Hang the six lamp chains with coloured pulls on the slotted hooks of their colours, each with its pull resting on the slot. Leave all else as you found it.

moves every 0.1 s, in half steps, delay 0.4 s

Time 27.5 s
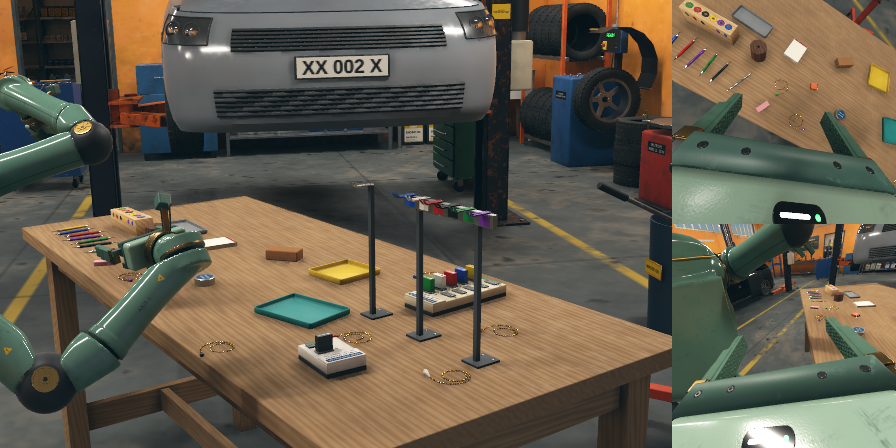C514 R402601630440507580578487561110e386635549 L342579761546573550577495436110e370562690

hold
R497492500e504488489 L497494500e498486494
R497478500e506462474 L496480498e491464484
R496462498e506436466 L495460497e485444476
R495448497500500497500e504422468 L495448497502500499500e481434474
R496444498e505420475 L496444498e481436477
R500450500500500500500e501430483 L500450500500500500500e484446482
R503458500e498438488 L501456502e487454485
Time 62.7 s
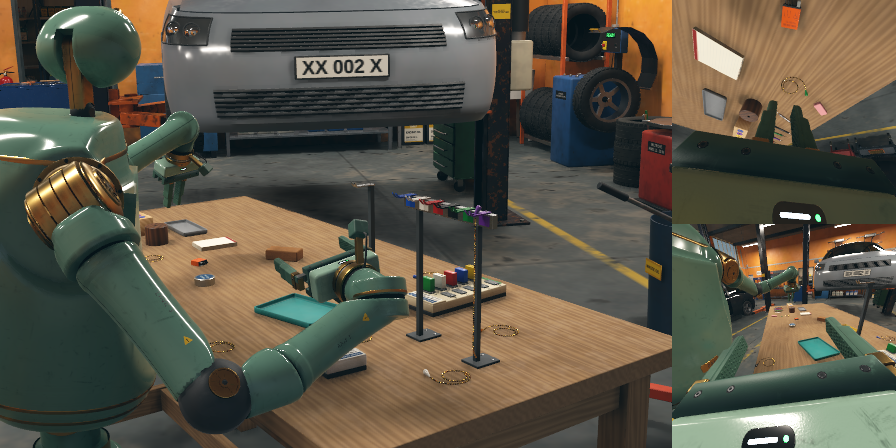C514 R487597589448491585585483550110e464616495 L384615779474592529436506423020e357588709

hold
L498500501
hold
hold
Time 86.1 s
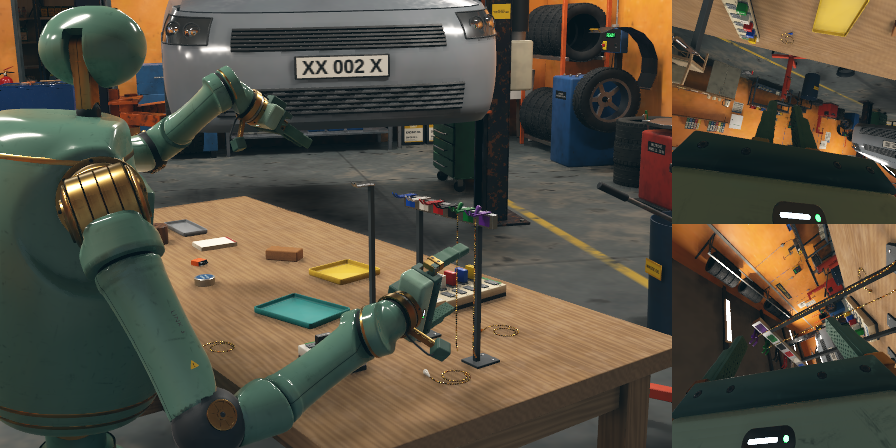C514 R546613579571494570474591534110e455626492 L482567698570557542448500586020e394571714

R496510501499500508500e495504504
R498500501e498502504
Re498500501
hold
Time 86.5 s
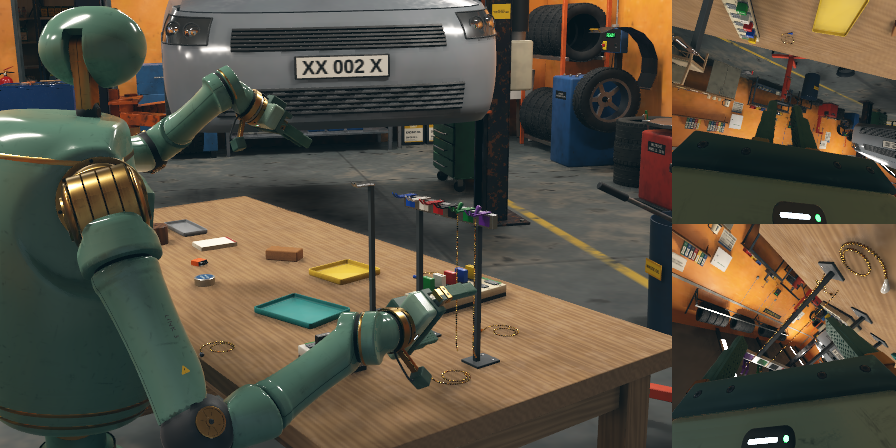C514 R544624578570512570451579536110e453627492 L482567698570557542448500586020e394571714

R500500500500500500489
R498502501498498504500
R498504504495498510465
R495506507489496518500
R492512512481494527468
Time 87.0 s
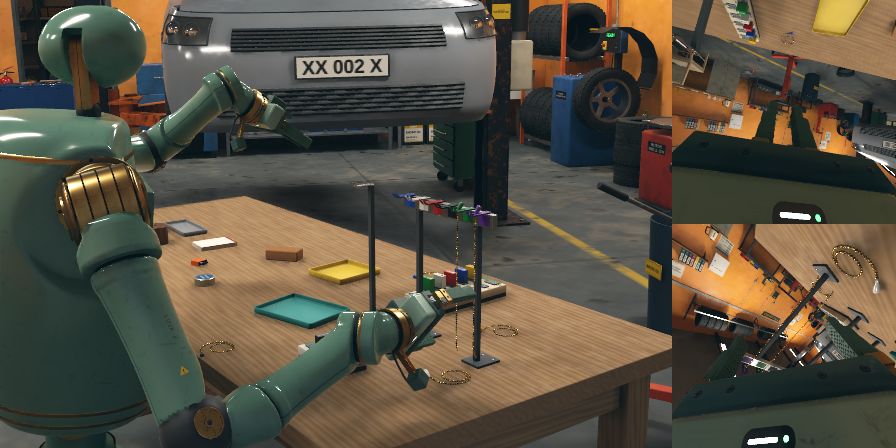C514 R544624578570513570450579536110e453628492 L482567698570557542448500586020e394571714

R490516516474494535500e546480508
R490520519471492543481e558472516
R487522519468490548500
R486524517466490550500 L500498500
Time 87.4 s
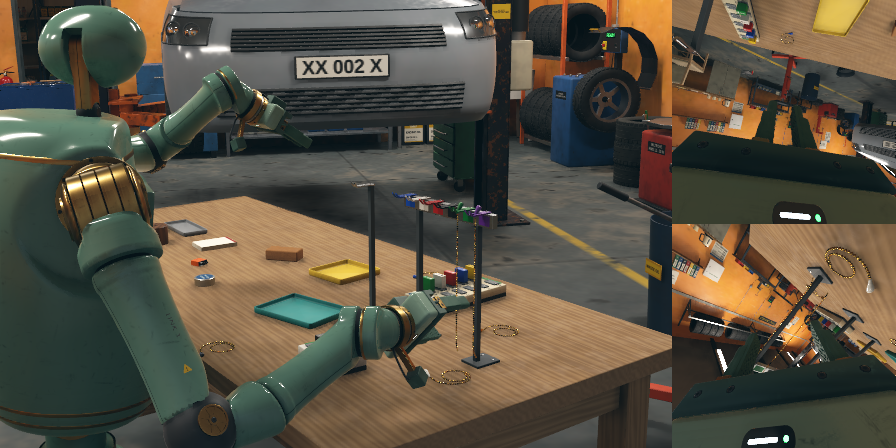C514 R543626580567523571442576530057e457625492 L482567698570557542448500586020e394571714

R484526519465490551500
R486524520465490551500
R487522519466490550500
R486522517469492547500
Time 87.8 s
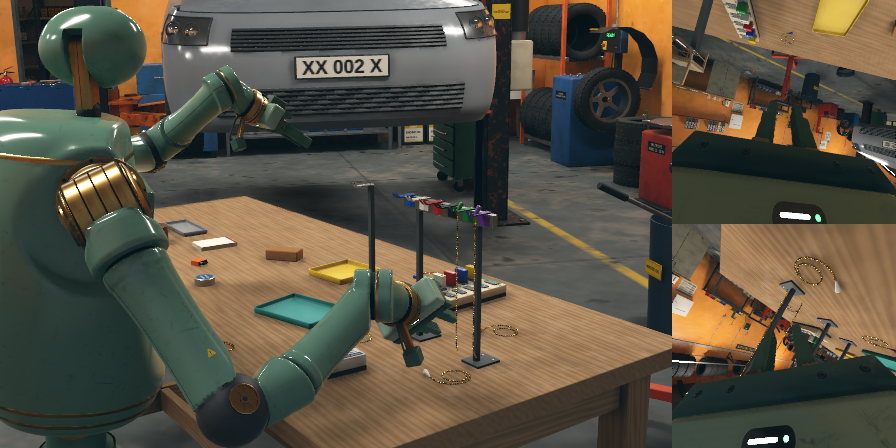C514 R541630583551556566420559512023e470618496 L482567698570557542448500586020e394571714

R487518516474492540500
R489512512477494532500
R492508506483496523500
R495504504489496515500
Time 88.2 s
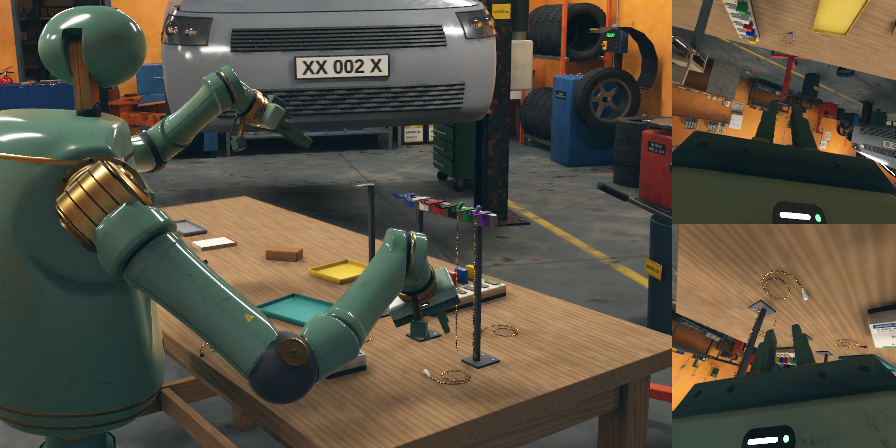C514 R538635587522583551404528496023e484608507 L482567699570557542448500586020e395571714

hold
hold
hold
R497508500500502500500
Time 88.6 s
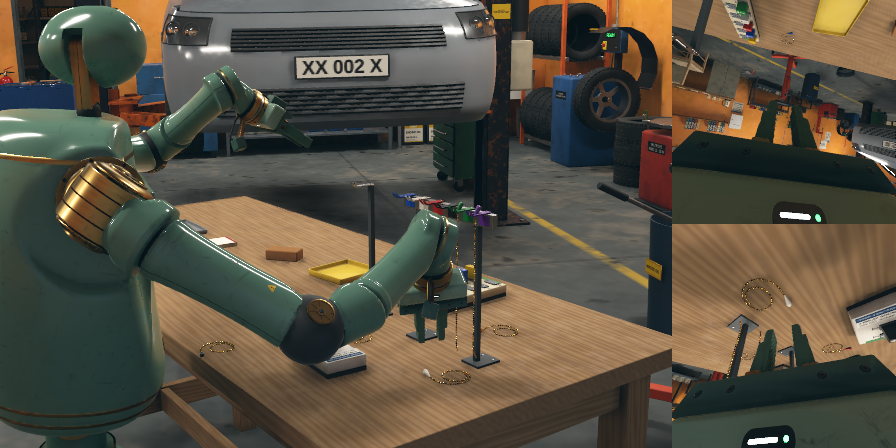C514 R536638589502592539401506490023e489602516 L482567699570557542448500586020e395571714

R494520500500504500500
R490534498500506500500
R489544496500508500500
R490546498500508500500
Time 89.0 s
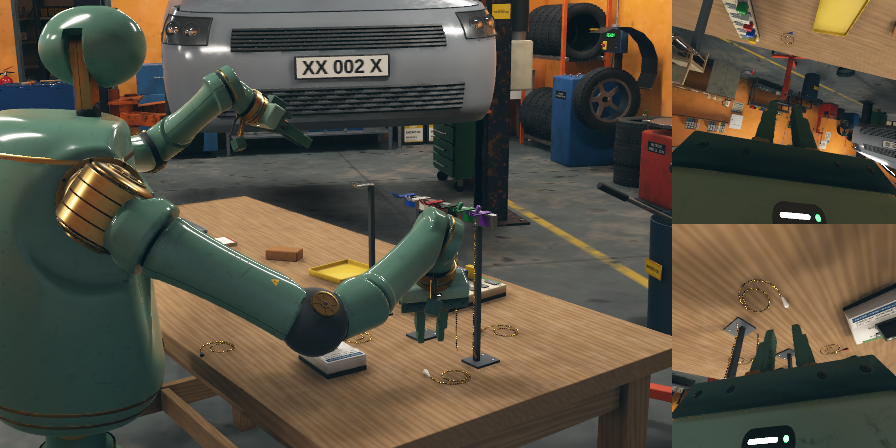C514 R536639590500593538401504490023e489602517 L482567698570557542448500586020e395571714

R494540500
R500530503500502500500
R501520504
R503512503
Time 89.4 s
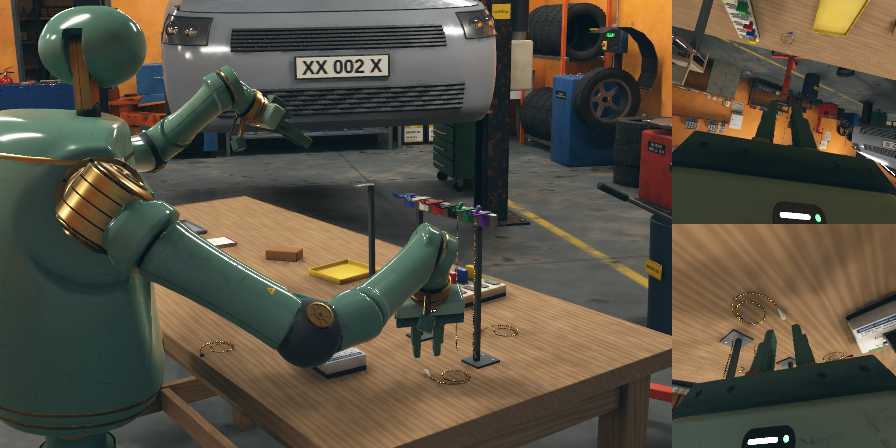C514 R534647589501593538400504495023e486606516 L482567698570557542448500586020e395571714

R501508502
hold
hold
hold
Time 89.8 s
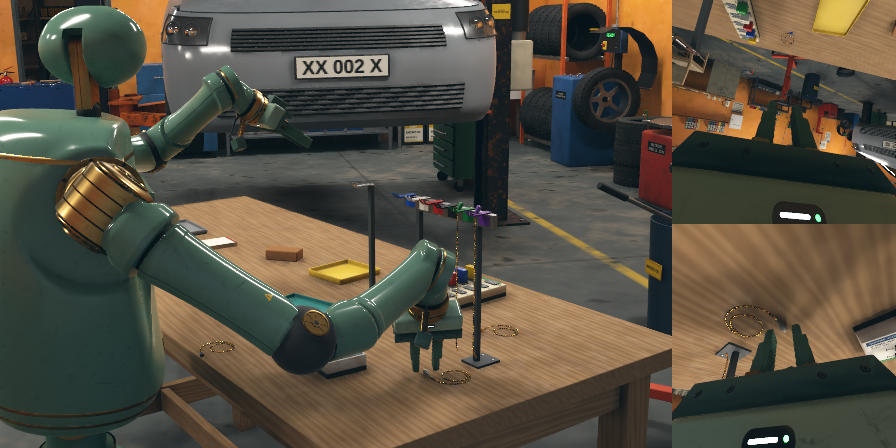C514 R535652590502593537400504495023e485608517 L482567699570557542448500586020e395571714

hold
R500500500
R500502503
R500504503
R500502503
R500502503
R498500501
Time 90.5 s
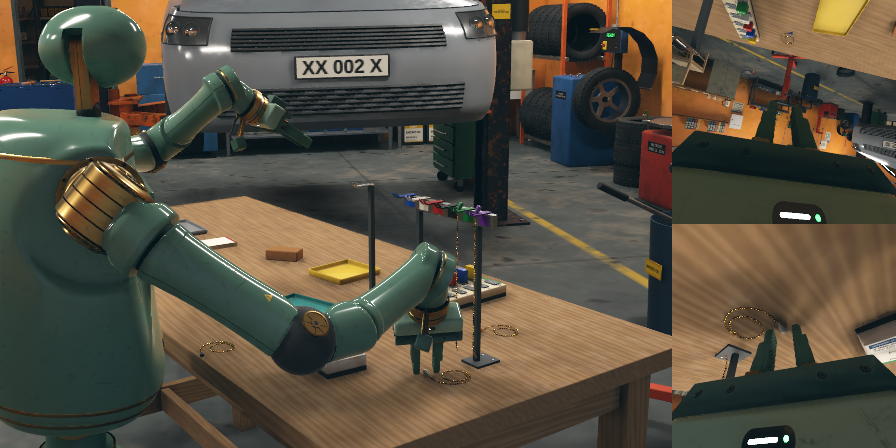C514 R535653590502593538400504495023e485608517 L482567698570557542448500586020e395571714

hold
hold
R498502501
R500504503
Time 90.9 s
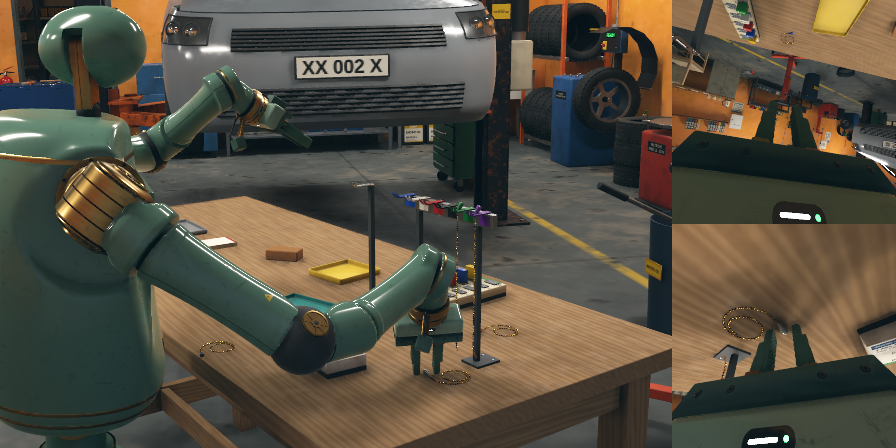C514 R535654591502593538400504495023e485608518 L482567698570557542448500586020e395571714

R498504504
R500506506
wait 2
R500506506501500502477
hold
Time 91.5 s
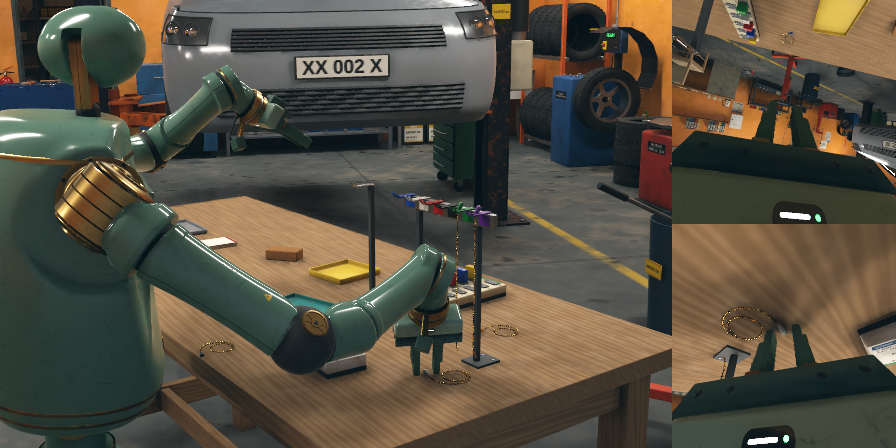C514 R535654591502593537400504495023e485608518 L482566698571557542448500586020e395571714

R501506504502502499500
hold
hold
hold
hold
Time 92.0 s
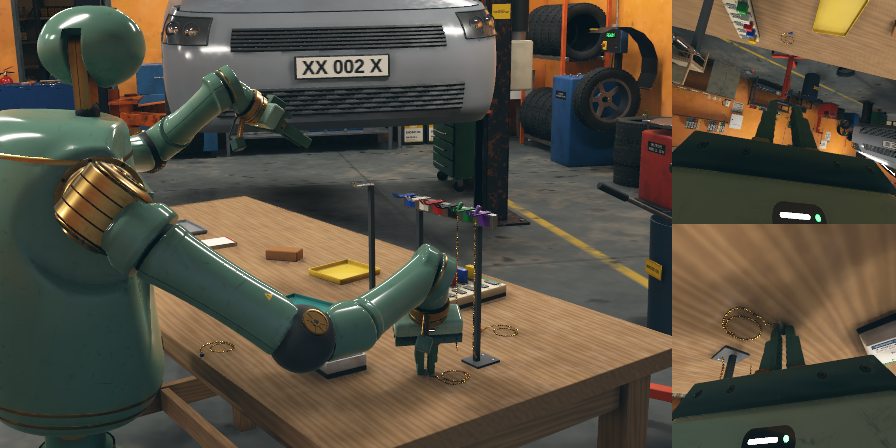C514 R535654592501593538400503495007e485608519 L482567698570557542448500586020e394571714

R500500500e495506504
R498492501
R497476505502504499500
R494462508502508499500
R492448509502510499500
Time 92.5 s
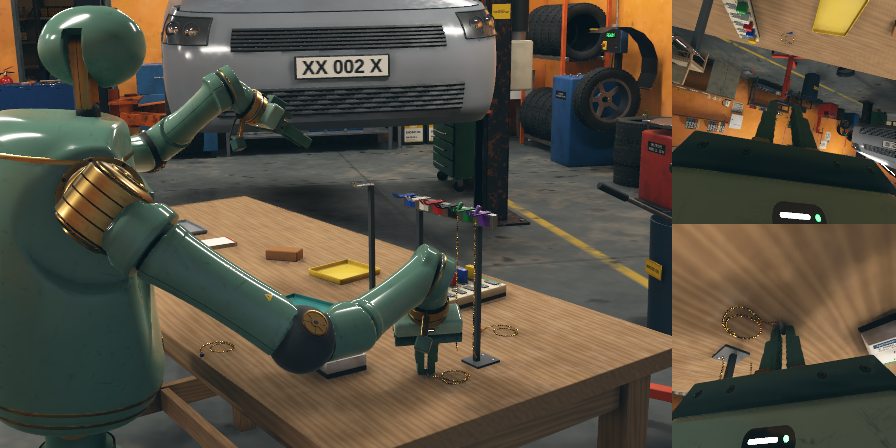C514 R535654592501592538400503496007e485609519 L482566698570557542448500586020e395571714

R492438515503514497500
R490424519505516496500
R488414523506520498500
R485404526507522496500
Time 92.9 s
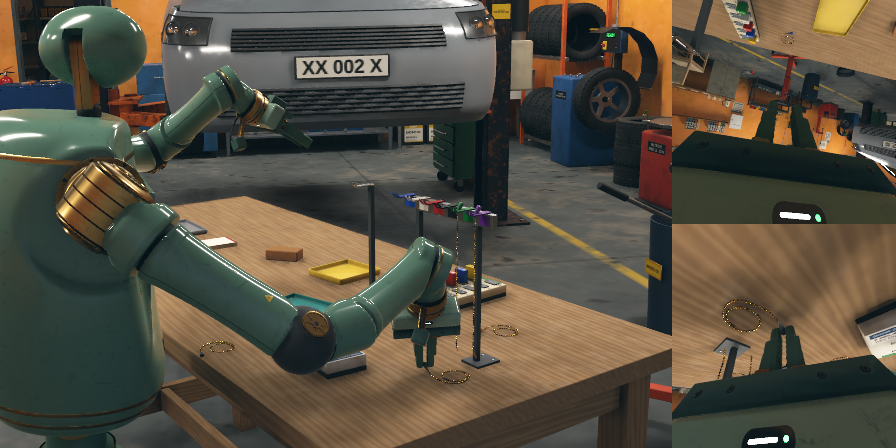C514 R534649593504592538400504500007e486607518 L482566698570557542448500586020e395571714

R483400530507524496500
R482398531510526497500
R483394533510526497500
R483396533510526497500e522456526
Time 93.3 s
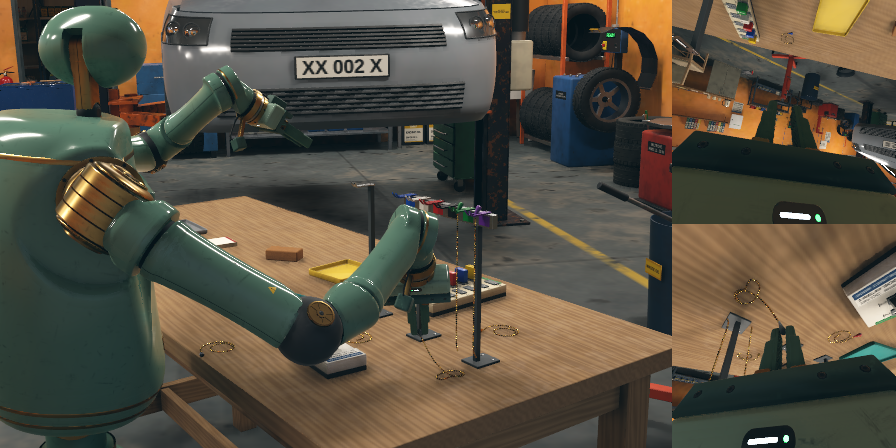C514 R532632597511591541401506513007e489602518 L482566698570557542448500586020e395571714

R483396535513526497500e520454533
R487402540513526497500e518452537
R491406545513526497500
R494416549514524498500
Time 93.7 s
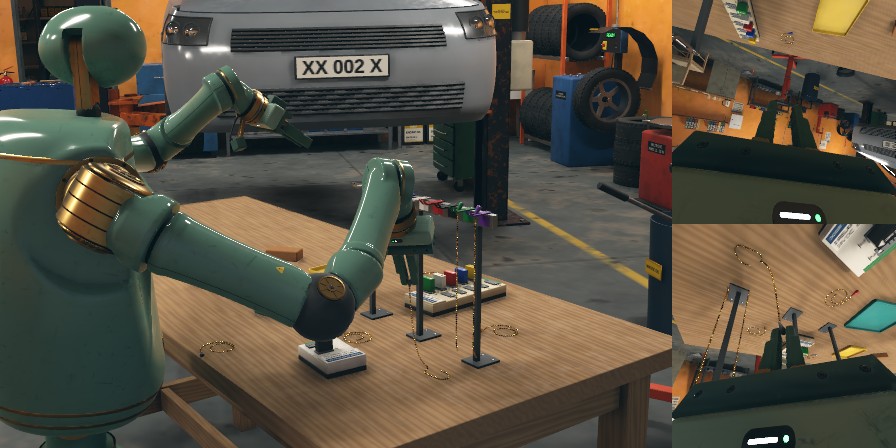C514 R529611604522587543406508532007e494593521 L482567698570557542448500586020e395571714

R497424552514522498500
R501440551512520498500
R506450547512518498500
R506464542510514499500
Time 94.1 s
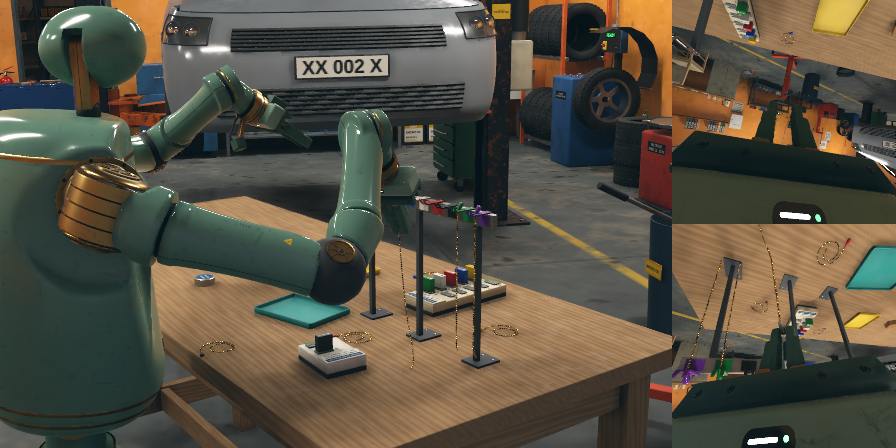C514 R527591613533582546414507550007e497582530 L482567698570557542448500586020e395571714

R507476536509510498500
R509486529507506499500
R508492522503504500500
R505496512503502500500
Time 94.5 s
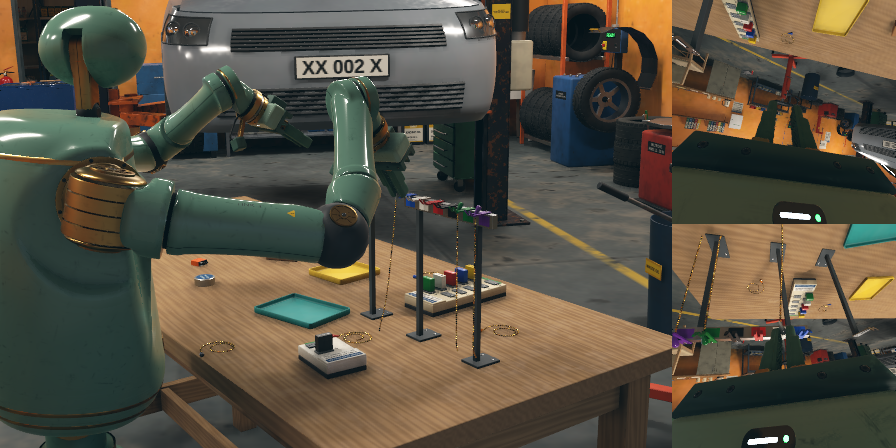C514 R528579623540579547422502562007e497575539 L482567699570557542448500586020e395571714

R501498504
R500500500
hold
R500500500
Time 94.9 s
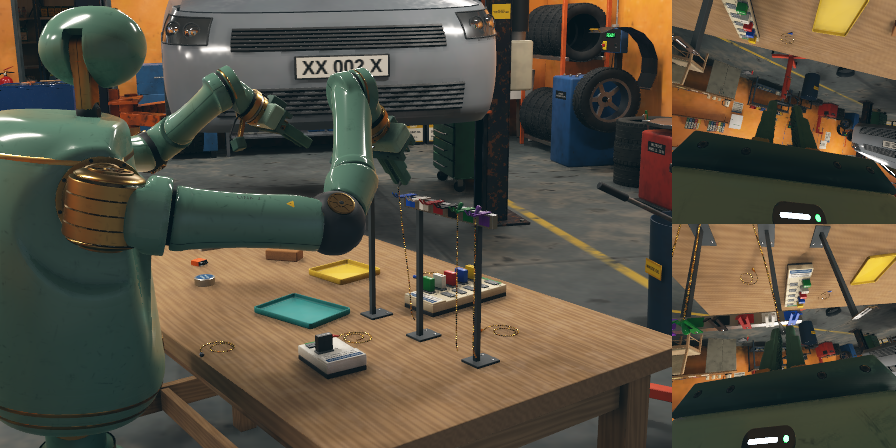C514 R529576629542577548424500565007e497573544 L482567698570557542448500586020e395571714

hold
hold
hold
hold
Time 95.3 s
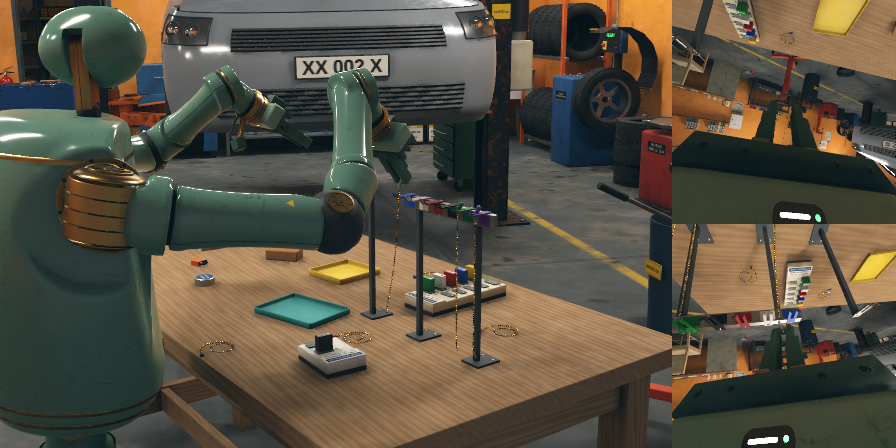C514 R530576629542576549424500566007e496574544 L482567698570557542448500586020e395571714

hold
hold
hold
hold
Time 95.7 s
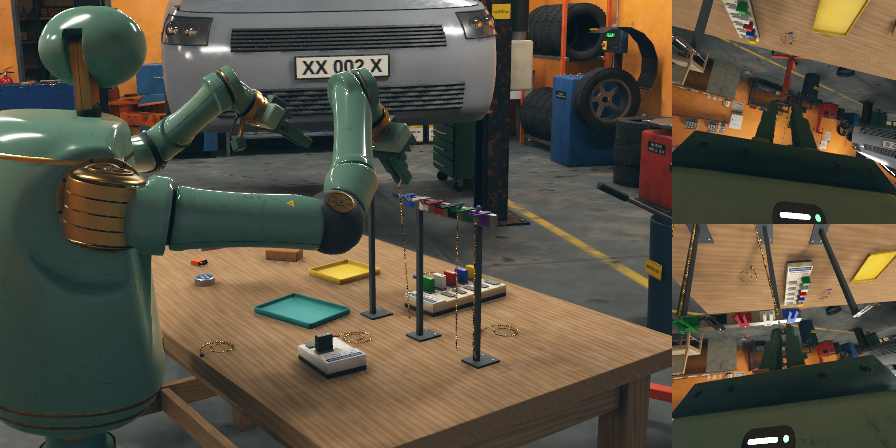C514 R530576629542576549424500565007e496574544 L482567698570557542448500586020e395571714

hold
hold
hold
hold
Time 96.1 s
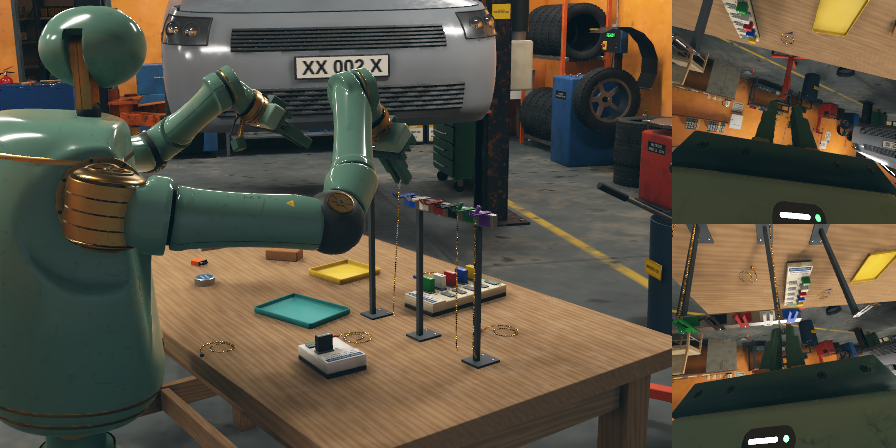C514 R530576629542576549424500565007e496574544 L482567698570557542448500586020e395571714

hold
hold
hold
hold
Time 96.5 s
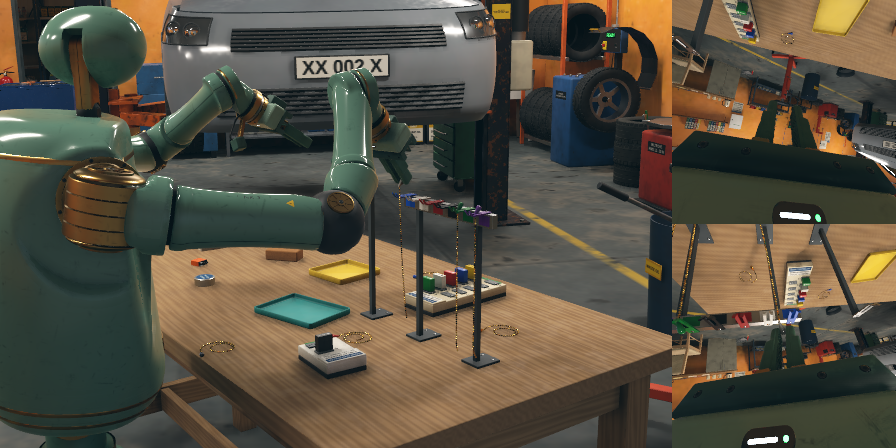C514 R530576629542576549424500565007e496574544 L482567698570557542448500586020e395571714

hold
hold
hold
hold
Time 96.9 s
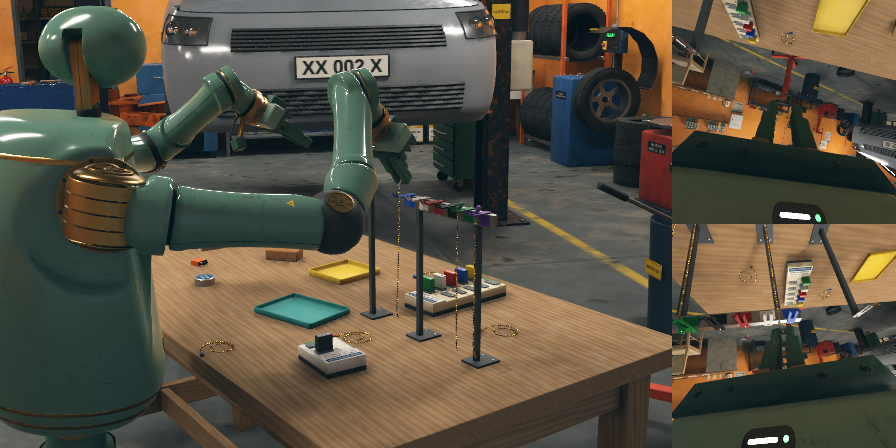C514 R530576629542576549424500565007e496574544 L482567698570557542448500586020e395571714

hold
hold
hold
hold
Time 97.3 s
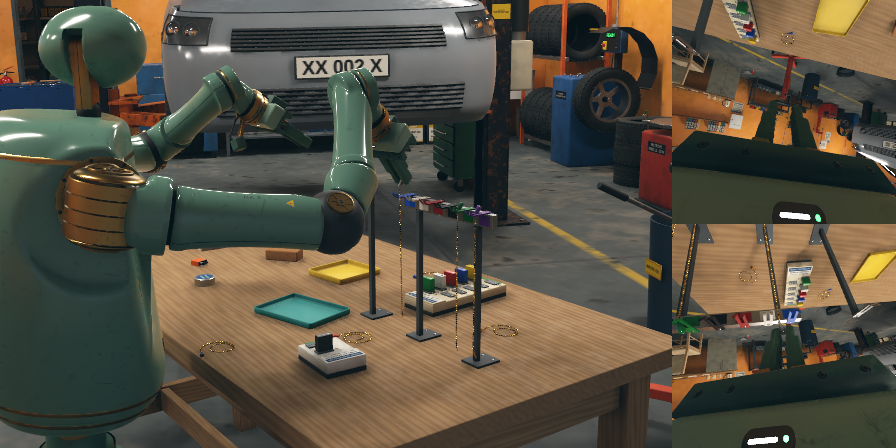C514 R530576629542576549424500565007e496574544 L482567698570557542448500586020e395571714

hold
hold
hold
R500500497
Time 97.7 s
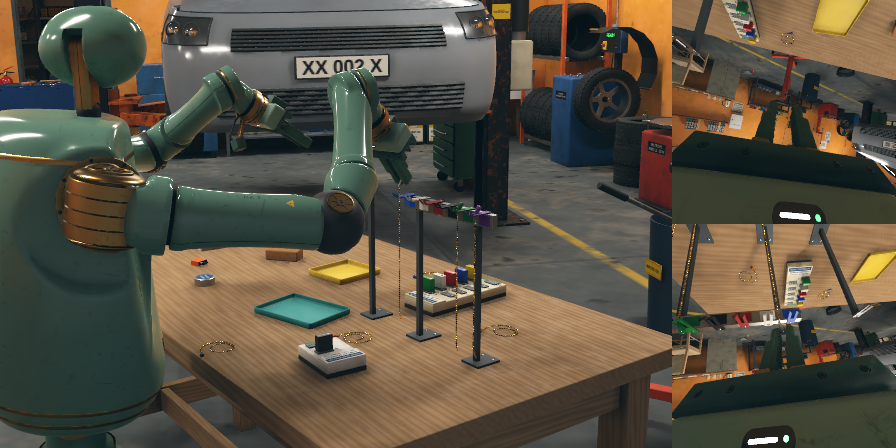C514 R530576629542576549424500565007e496574544 L482567698570557542448500586020e395571714

R502502493
R505506490
R509508489502502499500
R515506496505502496500
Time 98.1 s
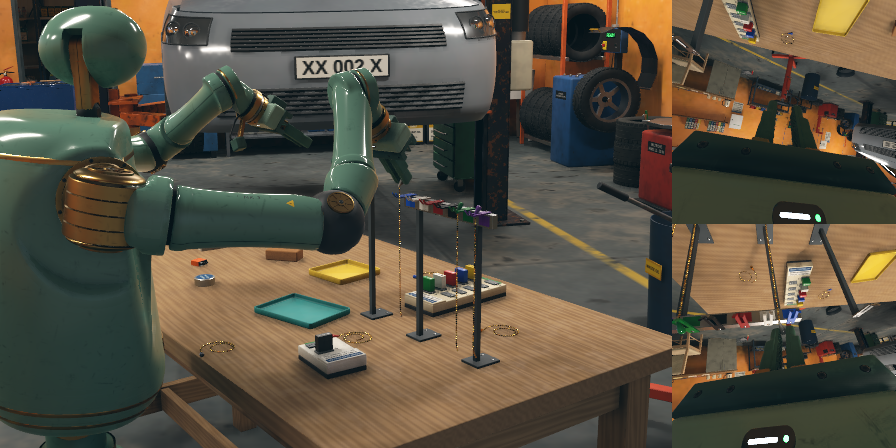C514 R530576629542576549424500565007e496574544 L482567698570557542448500586020e395571714

R518504503508500494500
R518502506514500488500
R516500507519500482500
R512498505523500478500
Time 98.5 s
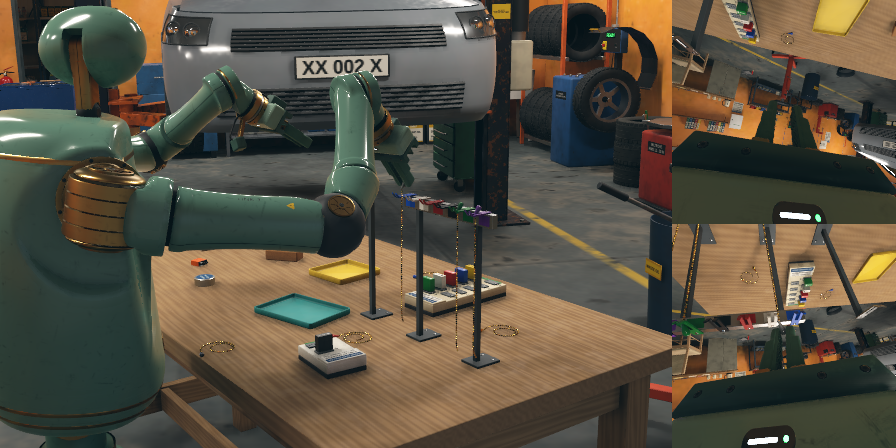C514 R531578628543576549425500566007e497576542 L482567698570557542448500586020e395571714

R505496503527500477500
R503498500529500475500
R502498499531500474500
R500502497531500474500
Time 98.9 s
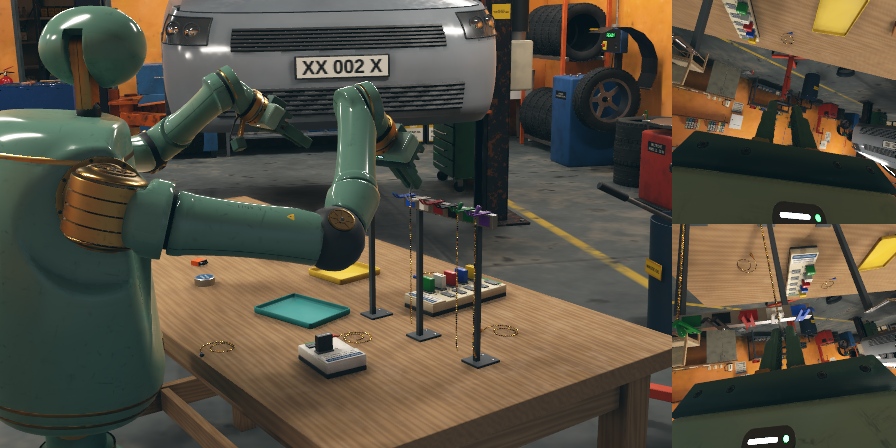C514 R535578629550566556425500566007e496582539 L482567698570557542448500586020e395571714

R500506497531500474500
R499508496529500475500
R497508497526500478500
R497508497520500483500
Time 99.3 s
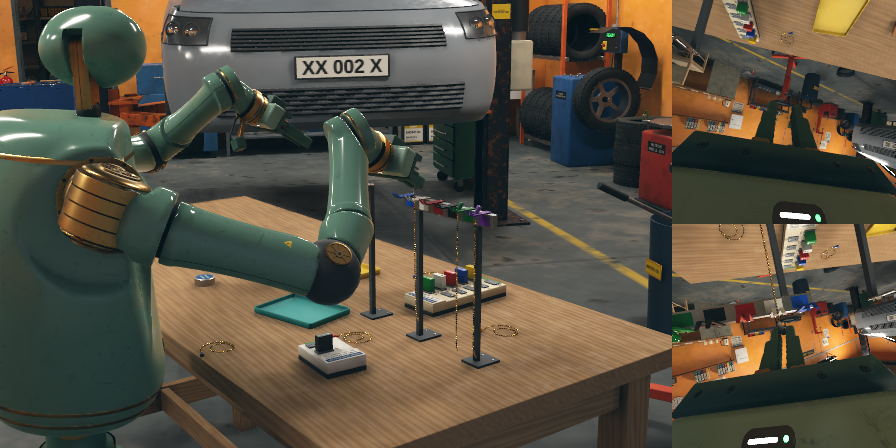C514 R536578629559544568425500566007e493594532 L482567698570557542448500586020e395571714

R499506498514500488500
R499502498
R499500498502500499513
hold
